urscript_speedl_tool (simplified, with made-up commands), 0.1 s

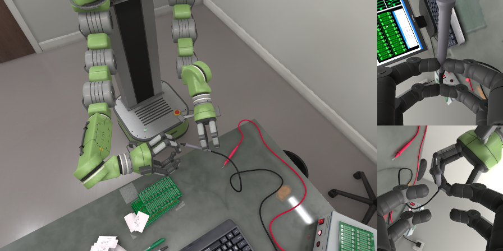R -12 673 344, 91 21 35, 5 -91 41, 24, tips 18 -20 131, 18 20 130, -18 20 130, -18 -20 130. L 92 685 355, 19 41 -89, 19 88 44, 2, tips 18 10 131, 18 -7 131, -18 -6 130, -18 6 130. Camera 865, 2 84 55, 100 -3 0

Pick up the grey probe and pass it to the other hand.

right: speedl(in_tool([0.003, -0.004, 0.069, 0.02, 0.05, -0.02]), a=5)
right: rq_move(207)
right: set_thumb([0.000, 0.000, 0.000])
right: set_index([0.000, 0.000, 0.000])
right: set_middle([0.000, 0.000, 0.000])
right: set_ring([0.000, 0.000, 0.000])
left: speedl(in_tool([0.000, 0.000, 0.000, 0.00, 0.00, 0.00]), a=5)
left: rq_move(255)
left: set_thumb([0.000, 0.000, 0.000])
left: set_index([0.000, 0.000, 0.000])
left: set_middle([0.000, 0.000, 0.000])
left: set_ring([0.000, 0.000, 0.000])
